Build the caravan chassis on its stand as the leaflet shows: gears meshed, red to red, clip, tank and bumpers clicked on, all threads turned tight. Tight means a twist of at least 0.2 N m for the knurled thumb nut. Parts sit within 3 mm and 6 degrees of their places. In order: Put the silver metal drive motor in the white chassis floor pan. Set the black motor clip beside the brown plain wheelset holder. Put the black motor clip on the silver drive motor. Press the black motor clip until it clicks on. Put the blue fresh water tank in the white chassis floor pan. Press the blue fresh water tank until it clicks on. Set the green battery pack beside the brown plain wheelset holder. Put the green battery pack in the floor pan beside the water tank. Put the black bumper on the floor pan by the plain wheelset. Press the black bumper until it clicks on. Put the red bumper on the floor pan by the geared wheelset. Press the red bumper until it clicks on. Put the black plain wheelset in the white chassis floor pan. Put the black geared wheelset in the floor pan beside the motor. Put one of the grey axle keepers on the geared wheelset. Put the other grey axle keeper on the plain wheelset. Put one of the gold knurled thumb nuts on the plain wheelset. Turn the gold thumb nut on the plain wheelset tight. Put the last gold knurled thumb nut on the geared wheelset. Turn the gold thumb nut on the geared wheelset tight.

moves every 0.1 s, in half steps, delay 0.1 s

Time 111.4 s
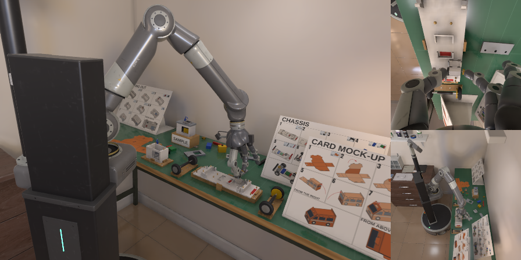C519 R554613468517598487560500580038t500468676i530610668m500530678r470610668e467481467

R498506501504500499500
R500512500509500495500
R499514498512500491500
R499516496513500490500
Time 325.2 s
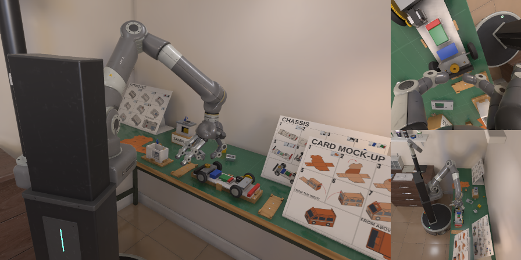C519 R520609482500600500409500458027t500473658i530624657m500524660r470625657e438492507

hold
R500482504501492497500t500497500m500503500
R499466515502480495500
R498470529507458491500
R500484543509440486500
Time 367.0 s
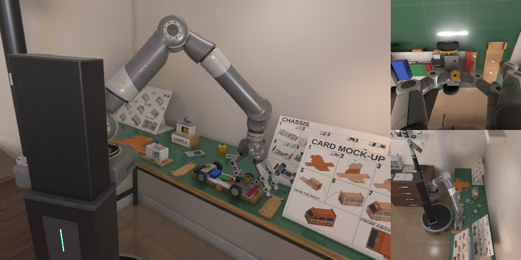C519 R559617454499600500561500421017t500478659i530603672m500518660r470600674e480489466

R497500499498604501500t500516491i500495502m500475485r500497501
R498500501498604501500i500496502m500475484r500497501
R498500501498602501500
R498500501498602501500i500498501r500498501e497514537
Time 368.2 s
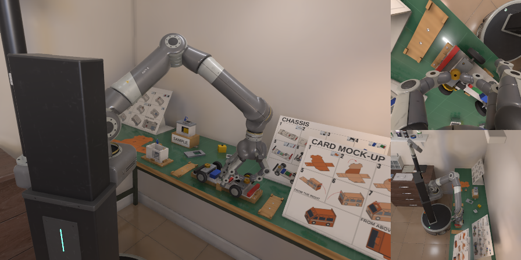C519 R558617455500600500402499519017t500478659i530595677m500518661r470595677e479505495

R498500501498580501500
R498500501501536502500
hold
hold
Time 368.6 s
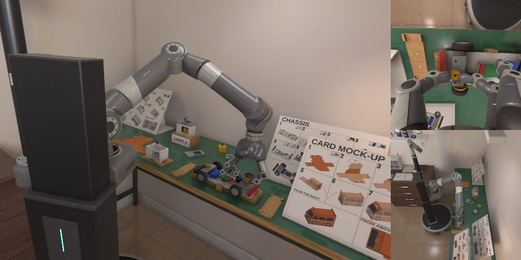C519 R558617455499600500421499561017t500478659i530595677m500518661r470595677e479509499

R499500503t500511494m500482490
R499502503500492500500t500504498m500493497e501508508
R498502501500454500500t500499500m500501500
R498502501500414500500t500498500m500502500
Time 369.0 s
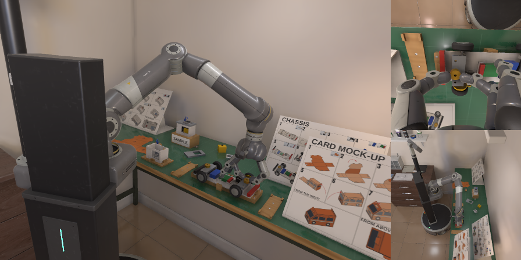C519 R558617455499600500417499556017t500477659i530595677m500518661r470595677e479509499

R499502498501396502500t500497500m500504500
R500500500501394502500t500495500m500505500
R500500500502396499500i500514492m500505500r500515492
R499498498502396499500t500498500i500521488r500520488
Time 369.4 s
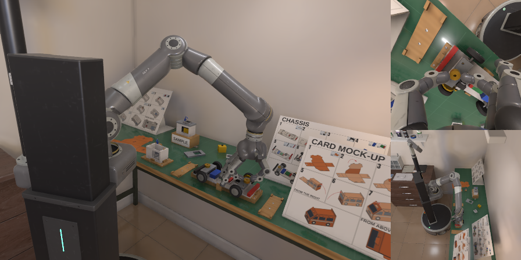C519 R558617455499600500402499481025t500474659i530595676m500522661r470595676e479500489

R499498498502396499500i500522486r500521487
R502498499502398499500t500501499i500514490m500500499r500516489
R502500499502398499500r500511492
R502500499502398499500t500501500i500508493r500506494
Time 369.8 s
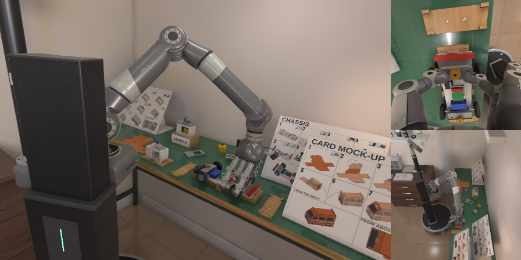C519 R558617455499600500446500416028t500473658i530617663m500524660r470620661e480494479

R502498499500398500500i500505496r500503497
R500498500500398500500i500505496r500503497e503482452
R500500500503396501500i500503497
R502498499503398501500
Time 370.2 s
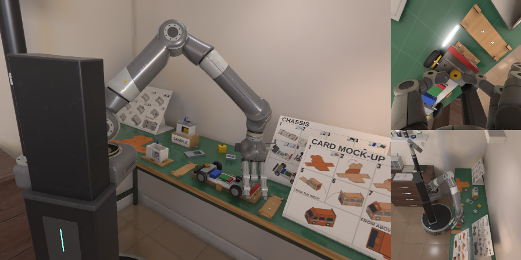C519 R559617455499600500523500403027t500474658i530623659m500524660r470621660e480490469

R502500499502398499500i500503497r500505496
R499500503502398499500
R498500501500398500500r500503497
R500500500500398500500r500500499
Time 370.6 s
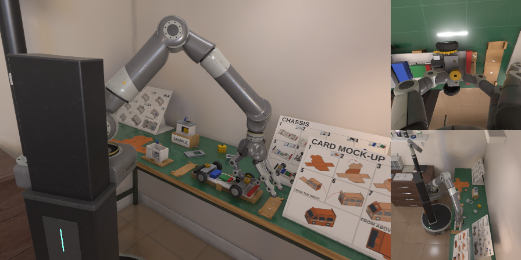C519 R559617455499600500586501449027t500474658i530622660m500524660r470625657e481488461

R501500502503398501500i500504496
R500498500503398501500
R500500500500398500500r500501500
R499500503500396500500i500503497r500500501
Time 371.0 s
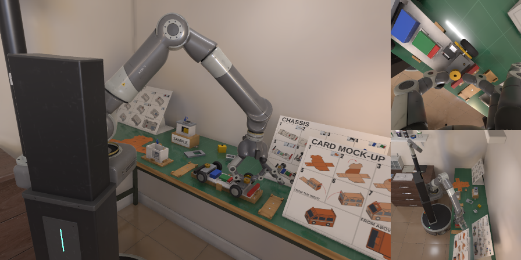C519 R559617455499600500596501527027t500474658i530622659m500524660r470624657e481487454

R499500503502396499500r500500501
R498500501502398499500i500503497
R497500499500398500500
R500498500500404500500r500501499
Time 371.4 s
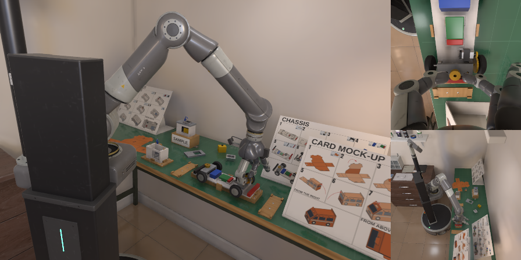C519 R559617455499600500547500588027t500474658i530621660m500524660r470624658e481487447

R500498500501442502500
R500500500501482502500i500503497
hold
hold
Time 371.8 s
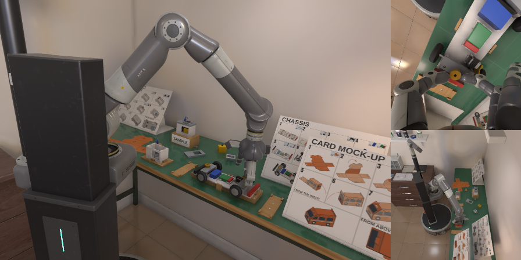C519 R559617455499600500512500599027t500474658i530620661m500524660r470623658e482487445

Rt500504500i500505496m500496500
Rt500505500m500495500
Rt500505500
Rt500499500m500495500
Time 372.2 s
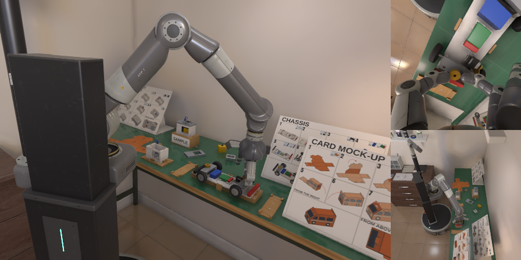C519 R559617455499600500513500599020t500477658i530624658m500520660r470623658e482487445

Rm500495500
Rm500495500
Rt500503498i500498501m500496498r500500499
Rt500504498i500497503m500498498r500499501
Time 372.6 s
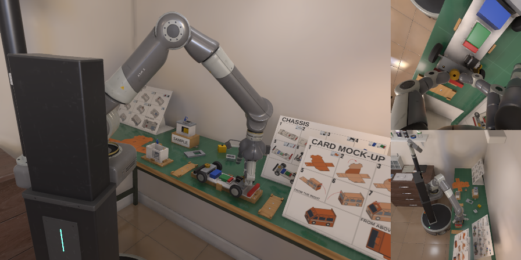C519 R559617456499600500513500599018t500475658i530624658m500517660r470623659e482487445

R499500498500506500500t500506498i500495504m500496498r500499501
R500500500499542498500t500506498i500494505m500495498r500499500
R500500500499578498500t500506498i500497503m500493497r500499501
R500500500498594501500i500501499m500492496r500498501
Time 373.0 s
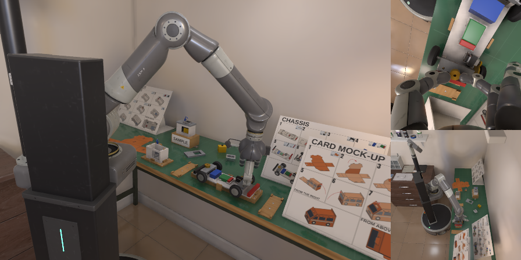C519 R559617455500600500543500590018t500477658i530615665m500518660r470620661e481487448

R500500500498596501500t500506497m500491496r500495504
R500500500500596500500t500507497i500502498m500490495r500496503
R500500500500594500500i500502498r500495504e499502520
R500500500498594501500t500508496m500489494r500496503
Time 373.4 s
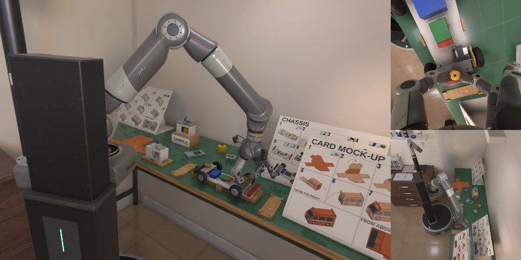C519 R559617455499600500593501537018t500477658i530613666m500518660r470616665e481487454

R500500500498596501500
R498500501497596499500t500509496i500504497m500487494r500498501
R497500499499594498500i500503497m500486493r500498501
R497500499500594500500t500509495r500497502
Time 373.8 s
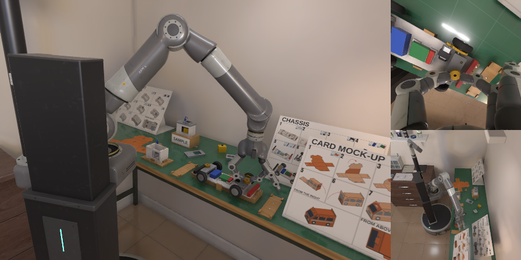C519 R559617455499600500594501465018t500477659i530613667m500518660r470612667e481488460

R497502499498596501500t500510495i500502498m500484492r500496503
R498502501498596501500
R498500501500596500500t500510494i500504497m500483490r500497502
R498502501500594500500
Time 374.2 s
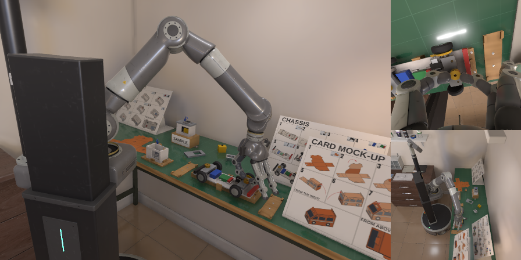C519 R559617454499600500544501410018t500477659i530609669m500518661r470608670e480490468

R498500501498588501500t500511494i500504497m500481490
R498500501498554501500t500512493m500481489r500498501
hold
Rt500513493i500502498m500479488r500497501
